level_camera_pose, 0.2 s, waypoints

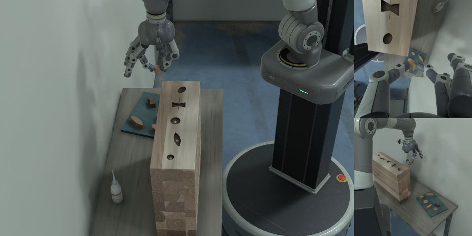R -109 1063 1430, -5 100 0, -100 -5 -7, 13, tips 0 -20 175, 30 94 176, 0 16 178, -30 94 176. Base. Camera 1444, -3 67 74, 100 4 0
R473766607495600500400495493013t500500500i500500500m500500500r500500500 B500500500

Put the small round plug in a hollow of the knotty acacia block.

R475766591495600500400495502000t500514495m500478490r500501500
